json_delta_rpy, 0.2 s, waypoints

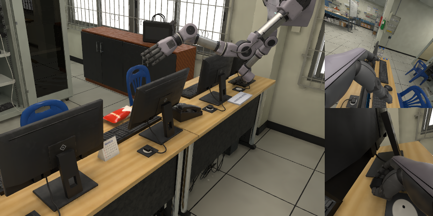R 112 -584 41, 61 -45 -65, -60 -80 0, 30, tips 15 23 124, 22 68 125, 5 69 125, -11 40 61, -27 38 55. L 749 389 510, 78 -22 -59, -28 -96 -1, 96, tips 15 12 123, 26 -105 124, 5 -106 125, -16 -106 122, -40 -102 103. Base. Camera 609 1799 894, 4 -90 -43, -100 -6 4

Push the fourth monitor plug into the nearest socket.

{"right": {"position": {"x": 0.1, "y": 0.0, "z": -0.1}, "grip": 0.16, "thumb": {"thumb_x": 3.4, "thumb_y": 29.6, "thumb_z": -9.9}, "index": {"index_x": -1.0, "index_y": -16.7, "index_z": -5.1}, "middle": {"middle_x": 0.0, "middle_y": -14.6, "middle_z": -5.2}, "ring": {"ring_x": 0.0, "ring_y": 0.0, "ring_z": -2.3}, "little": {"little_x": 0.0, "little_y": 0.0, "little_z": -1.3}}, "base": {"forward": 0.1, "left": 0.1, "turn_left": 0.0}}
